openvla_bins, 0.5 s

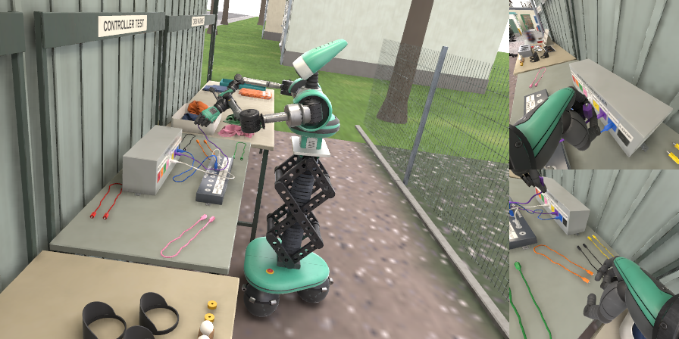R -190 -380 2576, 1 99 12, -88 6 -47, 16, tips 17 25 107, 17 68 108, 6 44 75, -10 41 66, -21 39 60. L -310 -236 2145, -68 64 37, 29 -22 93, 0, tips 17 -41 106, 19 -50 108, 6 -45 62, -10 -43 56, -22 -42 50. Base. Camera 1646, 13 -92 -36

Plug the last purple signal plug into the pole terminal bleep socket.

128 128 128 128 128 128 42 128 128 128 128 128 128 128 128 128 128 128 128 128 128 128 128 128 128 128 128 128 1 128 128 128 128 128 128 128 128 128 128 128 128 128 128 128 105 155 128
